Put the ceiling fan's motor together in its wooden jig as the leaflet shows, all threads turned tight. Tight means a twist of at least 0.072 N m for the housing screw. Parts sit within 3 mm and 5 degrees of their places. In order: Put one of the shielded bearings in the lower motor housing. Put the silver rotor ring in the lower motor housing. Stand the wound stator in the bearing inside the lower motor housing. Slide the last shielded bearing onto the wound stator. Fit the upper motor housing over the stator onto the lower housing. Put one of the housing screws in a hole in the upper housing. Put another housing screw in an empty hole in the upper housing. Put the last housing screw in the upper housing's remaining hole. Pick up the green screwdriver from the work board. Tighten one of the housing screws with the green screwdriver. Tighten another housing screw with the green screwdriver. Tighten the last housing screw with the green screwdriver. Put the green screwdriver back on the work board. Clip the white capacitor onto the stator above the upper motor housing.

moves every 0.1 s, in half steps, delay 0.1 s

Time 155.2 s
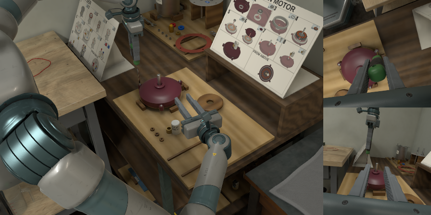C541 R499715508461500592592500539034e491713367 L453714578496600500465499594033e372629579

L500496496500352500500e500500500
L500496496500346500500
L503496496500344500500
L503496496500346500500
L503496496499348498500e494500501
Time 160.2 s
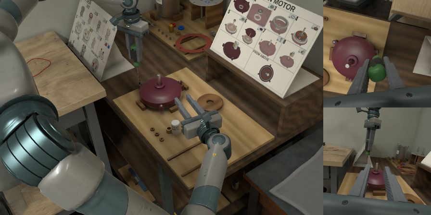C541 R499715508461500592592501539034e492713367 L453716577496600498427499569033e372630579

L497488499500602500500
L499478498500542500500
L498478496500466500500
L500484496500406500500
L500492496500368500500
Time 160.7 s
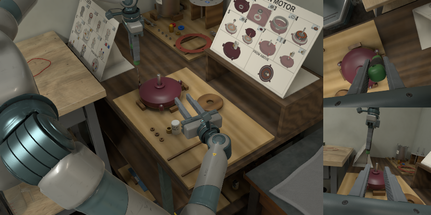C541 R499715508461500592592500539034e491713367 L453714578496600500465499594033e373628579

L500494496500352500500
L500496496500346500500e500502500
L502496495500344500500
L503496496500346500500
L503498496500348500500
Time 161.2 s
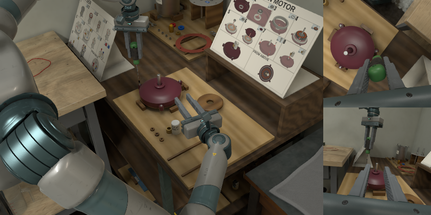C541 R499715508461500592592500539034e491713367 L453714577498600496401499513033e371629579

L501498497500348500500e494498501
L501498497500350500500
L501496497500350500500
L501496497500350500500
L500496500502350499500
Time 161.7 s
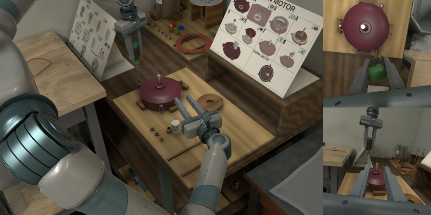C541 R499715508461500592592500539034e491713367 L454714577502600496439498421033e369629579

L500498500502350499500e500502500
L500498500502350499500
L499498498500350500500
L499498498500350500500e504498500
L497498499500350500500
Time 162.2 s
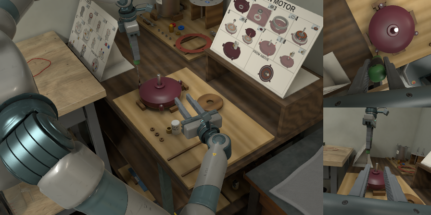C541 R499715508461500592592500539034e491713367 L454714578504600500537499407033e368629579

L497500499500350500500
L497502499500350500500
L497502499500350500500e515502499
L496502497500350500500
L496504497500370500500
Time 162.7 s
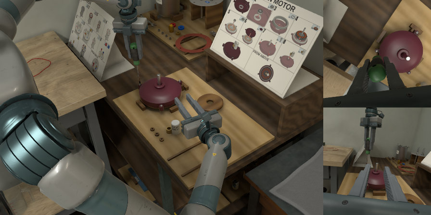C541 R499715508461500592592500539034e491713367 L454715578502600503599499484033e369630579

L498510496501414502500
L498512496
hold
hold
hold
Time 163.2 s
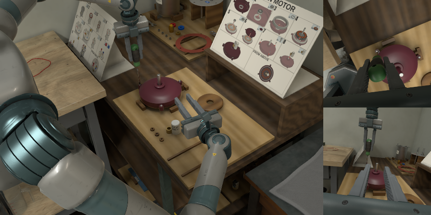C541 R499715508461500592592500539034e491713367 L453716578499600504595499532033e371631579

hold
L501502497499546498500
L501502497499592498500
L501502497499628498500e494496501
L501502497499644498500
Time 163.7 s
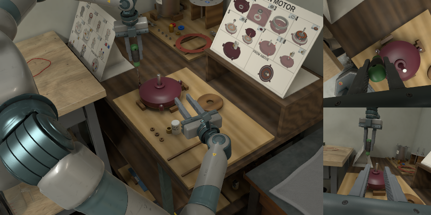C541 R499715508461500592592500539034e491713367 L454716578500600504600500505033e370631579

L502502495499650498500
L502502495499652498500
L502502495499652498500
L501502493499652498500e500498500
L499502494499652498500
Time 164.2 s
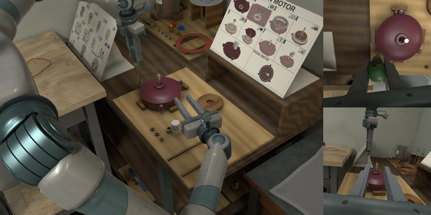C541 R499715508461500592592500539034e492713367 L454716578503600502565499424033e369630579

L499502494499652498500
L499502494499652498500
L499502494499652498500
L499502494500652500500e515500499
L497502495500652500500
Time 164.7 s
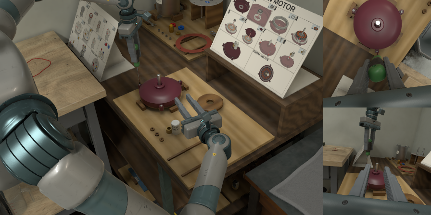C541 R499715508461500592592500539034e491713367 L454716578503600498459499409033e368630579

L497502495498652501500
L496502495498652501500
L496502495498654501500e517502498
L496502495500656500500
L496502495500658500500
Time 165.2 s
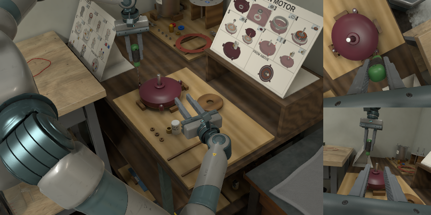C541 R499715508461500592592500539034e491713367 L454716577499600496401499489033e371630579

L496502497500658500500e515496499
L497502499498660501500
L497502499498660501500
L497500499500646500500
L497488499500602500500
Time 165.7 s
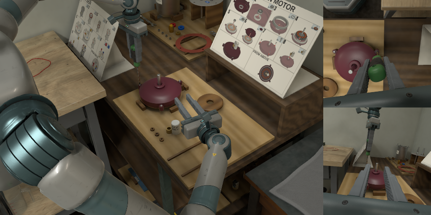C541 R499715508461500592592501539034e491713367 L453716577496600498435499576033e373629579

L496478497500542500500
L498478496500466500500e504488500
L500484496500406500500
L500492496500368500500
L500496496500352500500
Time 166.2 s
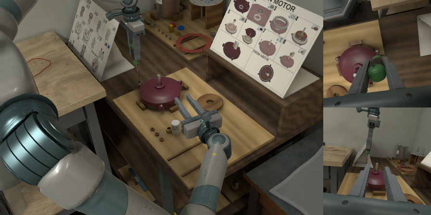C541 R499715508461500592592500539034e491713367 L453714577496600499444499583033e373628579

L500496496500346500500e494500501
L502496495500344500500
L503496496500346500500
L503496496500348500500
L501496497500348500500
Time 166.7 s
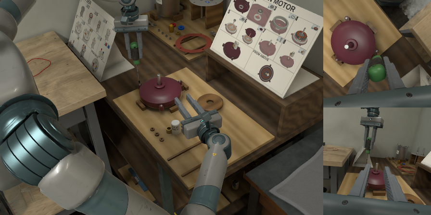C541 R499715508461500592592500539034e491713367 L454714577499600496400499492033e371628579

L501496497500350500500e494496501
L502498499500350500500
L502498499500350500500
L502498499500350500500
L499496498500350500500
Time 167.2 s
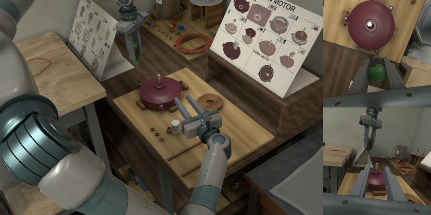C541 R499715508461500592592500539034e491713367 L454714577503600497457499410033e369628579

L499496498500350500500e500500500
L498496501500350500500
L497498499500350500500
L497500499501350502500
L497502499501350502500e515500499
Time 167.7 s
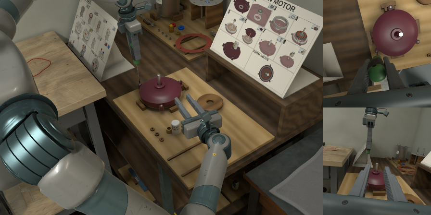C541 R499715508461500592592500539034e491713367 L454714578504600501555498417033e368629579

L499502498501350502500
L497502499502350499500
L496502497502350499500
L496506495500370500500e515504499
L498510496500414500500
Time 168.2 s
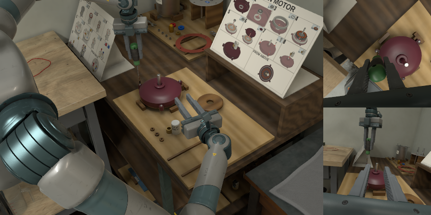C541 R499715508461500592592500539034e491713367 L454715578501600504600499504033e369629579

L499512498
hold
hold
hold
hold
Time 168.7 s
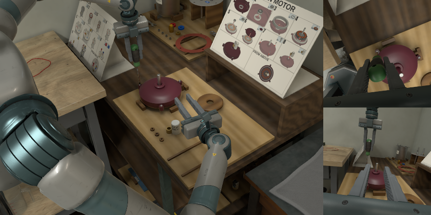C541 R498715508461500592592500539034e491713367 L453716578499600504595499532033e371630579

L501502497500546500500
L501502497500592500500
L503502496500628500500
L500502496499644498500e494498501
L500502496499650498500
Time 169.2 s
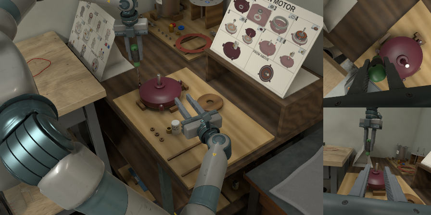C541 R499715508461500592592500539034e491713367 L454716578501600504599500486033e370630579

L500502496499652498500
L502502495499652498500
L502502495499652498500
L501502493499652498500e500500500
L499502494499652498500
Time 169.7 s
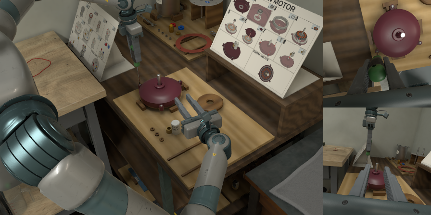C541 R498715508461500592592500539034e492713367 L454716578504600501539499408033e369630579

L499502494499652498500
L499502494498652501500
L499502494500652500500e515500499
L497502493500652500500
L497502495499652498500
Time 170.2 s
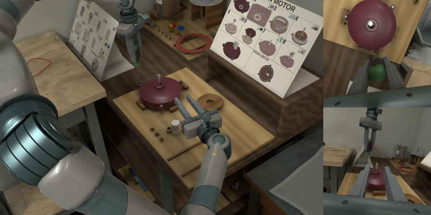C541 R499715508461500592592500539034e491713367 L454717577502600497441499419033e369630579

L496502495497652499500
L496502495498654501500e517502498
L496502495500656500500
L496502495500658500500
L496502497500658500500e515496499
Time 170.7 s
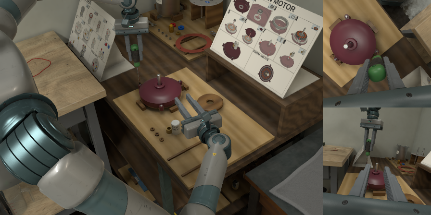C541 R499715508461500592592500539034e491713367 L454717577499600496401499511033e371629579

L497502499500660500500
L497502499500660500500
L497500499500646500500
L497488499500602500500
L499478498500542500500
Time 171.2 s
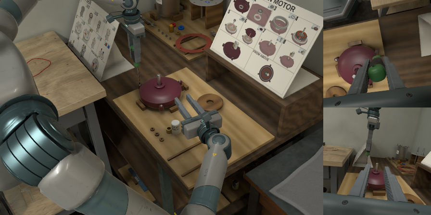C541 R499715508461500592592501539034e492713367 L453717577496600499459499591033e373629579

L498478496500466500500
L500484496500406500500e504492500
L499492494500368500500
L500494496500352500500
L500496496500346500500
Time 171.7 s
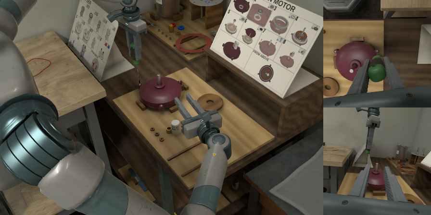C541 R499715508461500592592500539034e491713367 L453714577496600498436499577033e372628579

L501498497500344500500e496504500
L503498496500346500500
L503496496500348500500
L503496496500348500500e494498501
L501496497500350500500
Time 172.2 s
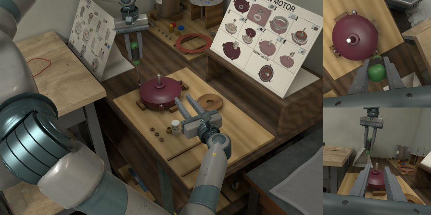C541 R499715508461500592592500539034e491713367 L454714577500600496404499471033e371628579

L502496499500350500500
L502496499500350500500
L500498500500350500500e498496501
L499498498500350500500
L499496498502350499500
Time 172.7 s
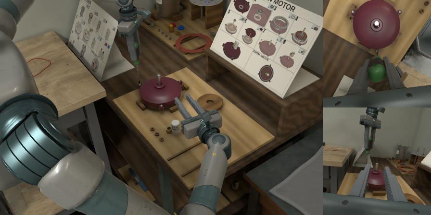C541 R499715508461500592592500539034e491713367 L454714577503600497466498406033e369628579

L499496498500350500500
L500498500500350500500
L497500499500350500500
L497502499501350502500e515502499
L496502497500350500500
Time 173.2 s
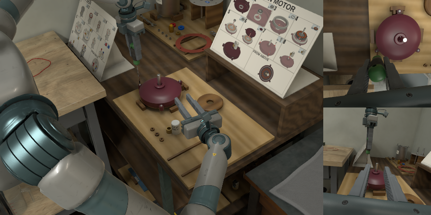C541 R499715508461500592592500539034e491713367 L454714578504600502571499430033e368629579

L498502496500350500500
L496502497502350499500e515500499
L497504499501372502500
L497510499501414502500
L498512496
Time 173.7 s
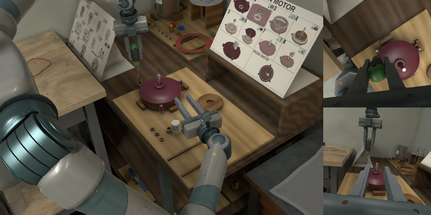C541 R499715508461500592592500539034e491713367 L454716578500600504598499520033e370629579

hold
hold
hold
hold
L501502497499546498500
